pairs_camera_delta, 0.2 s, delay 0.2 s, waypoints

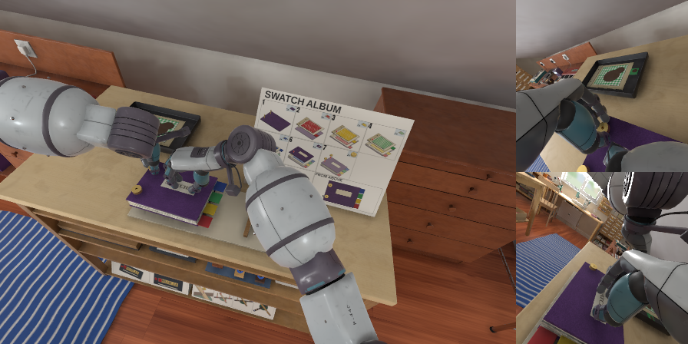R -199 35 697, -34 54 77, -91 -41 -12, 25, tips 22 36 154, 30 81 154, 6 81 154. L -305 -21 739, -8 63 77, 55 67 -50, 16, tips 20 -39 153, 34 -76 155, 9 -75 154. Base. Camera 672, 7 -63 -77

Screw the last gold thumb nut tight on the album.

R: position x=-1 y=+3 z=+3 rotation rx=+0.0 ry=-0.7 rz=+0.3 grip=+6 thumb thumb_x=+0 thumb_y=-6 thumb_z=+0 index index_x=+0 index_y=+1 index_z=+0 middle middle_x=+0 middle_y=+1 middle_z=+0 | L: position x=-1 y=-1 z=+3 rotation rx=-2.6 ry=+20.6 rz=+24.6 grip=-16 thumb thumb_x=+2 thumb_y=-14 thumb_z=-3 index index_x=-1 index_y=+7 index_z=-2 middle middle_x=+0 middle_y=+5 middle_z=-2 | base forward=+0 left=+0 turn_left=+0.0
